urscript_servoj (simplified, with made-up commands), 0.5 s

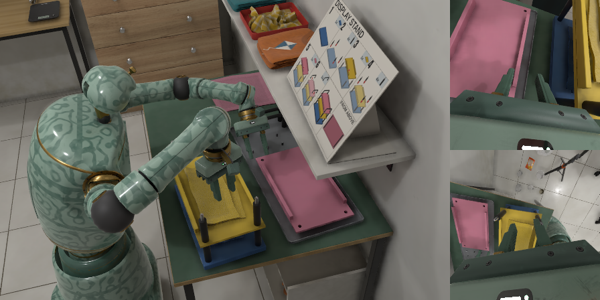R joints 12 129 36 98 -100 131 -137, 460 -375 344, 5 -8 -100, -88 -47 0, 36. L joints 96 20 -65 79 118 -82 -9, 642 -24 111, 6 -68 -73, -100 -9 0, 45. Torso joints 124. Base. Camera 340 -1196 1237, 12 73 -67, 97 -22 -7
right: servoj([0.2103, 2.2462, 0.6331, 1.7148, -1.7501, 2.2853, -2.3993])
right: rq_move(173)
left: servoj([1.6733, 0.3566, -1.1419, 1.3846, 2.0635, -1.4257, -0.1637])
left: rq_move(152)
set_torso([0.124])
set_base([0.000, 0.000, 0.0000])

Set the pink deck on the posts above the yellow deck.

left: servoj([1.6605, 0.1617, -1.1576, 1.1725, 1.9677, -1.3614, -0.2271])
set_base([0.000, 0.000, 0.0005])
